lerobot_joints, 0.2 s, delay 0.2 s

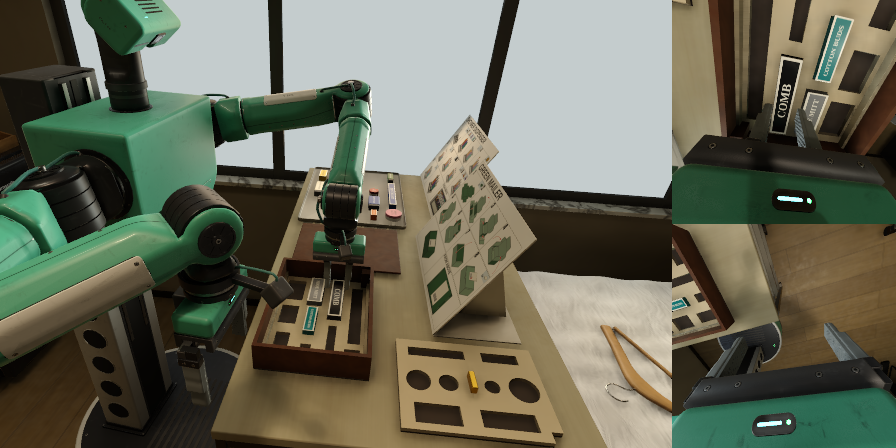R joints 101 82 -84 129 -78 102 -132, 404 -391 1034, 1 1 -100, 0 -100 -1, 110. L joints 101 17 -110 107 -84 71 2, 496 -1 886, 0 0 -100, -100 -10 0, 33. Torso joints 587. Base. Camera 608 -749 1469, -14 86 -49, 98 19 4
{"right_j1.pos": 100.7, "right_j2.pos": 82.4, "right_j3.pos": -83.7, "right_j4.pos": 128.8, "right_j5.pos": -78.5, "right_j6.pos": 101.6, "right_j7.pos": -132.3, "right_grip.pos": 100, "left_j1.pos": 101.2, "left_j2.pos": 17.1, "left_j3.pos": -110.2, "left_j4.pos": 106.6, "left_j5.pos": -84.4, "left_j6.pos": 70.7, "left_j7.pos": 2.2, "left_grip.pos": 30, "t1.pos": 586.7, "forward.pos": 0.0, "left.pos": 0.0, "turn_left.pos": 0.0}

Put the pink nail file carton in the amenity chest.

{"right_j1.pos": 100.7, "right_j2.pos": 82.3, "right_j3.pos": -83.7, "right_j4.pos": 128.8, "right_j5.pos": -78.4, "right_j6.pos": 101.6, "right_j7.pos": -132.2, "right_grip.pos": 100, "left_j1.pos": 105.9, "left_j2.pos": 28.7, "left_j3.pos": -110.3, "left_j4.pos": 115.7, "left_j5.pos": -82.5, "left_j6.pos": 72.7, "left_j7.pos": -1.1, "left_grip.pos": 30, "t1.pos": 586.1, "forward.pos": 0.0, "left.pos": 0.0, "turn_left.pos": 0.0}
